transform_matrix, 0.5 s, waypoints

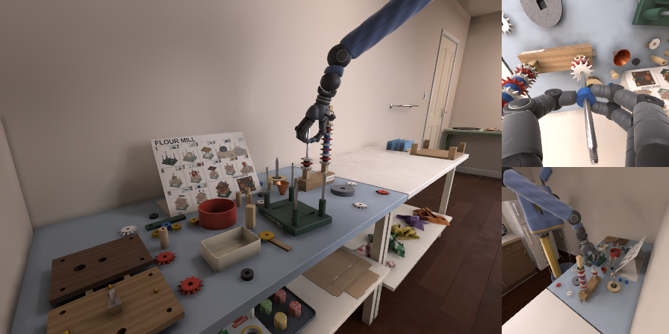R 150 -942 223, 20 -25 -95, 94 31 12, 19, tips 0 -23 159, 15 18 160, -15 19 160. Base. Camera 608 9 376, -19 -95 -25, -98 20 -1
matrix: -0.262 0.944 0.200 0.150 0.917 0.308 -0.252 -0.942 -0.300 0.117 -0.947 0.223; gripper: 0.019; thumb: 0.000 -0.023 0.159; index: 0.015 0.018 0.160; middle: -0.015 0.019 0.160
base: 0.000 0.000 0.000

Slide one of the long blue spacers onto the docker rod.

matrix: -0.262 0.944 0.201 0.151 0.917 0.309 -0.252 -0.941 -0.300 0.118 -0.947 0.160; gripper: 0.016; thumb: 0.000 -0.021 0.158; index: 0.015 0.016 0.160; middle: -0.015 0.017 0.159
base: 0.000 0.000 -0.001
